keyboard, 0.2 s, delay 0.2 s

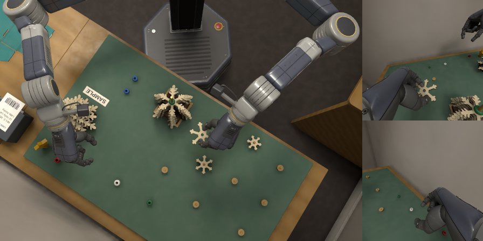R -257 928 25, 37 93 -10, -15 -4 -99, 20, tips 15 22 125, 15 71 126, 6 43 74, -10 40 66, -22 39 59. L 65 964 77, -41 91 9, 30 5 95, 11, tips 15 -30 124, 15 -67 126, 6 -44 68, -10 -41 61, -22 -40 56. Base. Camera 1173, 0 99 12, 100 0 0

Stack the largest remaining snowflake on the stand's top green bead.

R> a36 f29 s5 L> a22 r10 w27 e4 x11
